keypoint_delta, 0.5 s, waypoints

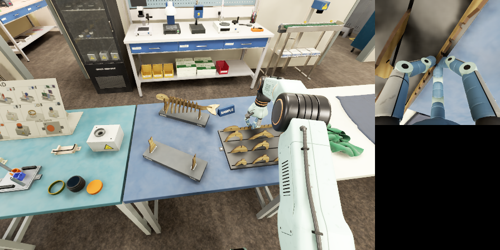R 360 641 600, 0 100 -6, -12 6 99, 2, tips 0 -11 147, 7 5 146, -6 5 146. Base. Camera 662, 0 73 69, 100 0 0

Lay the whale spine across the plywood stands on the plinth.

R501480501497501503498500494t500508496i493495496m507495496 B499500500
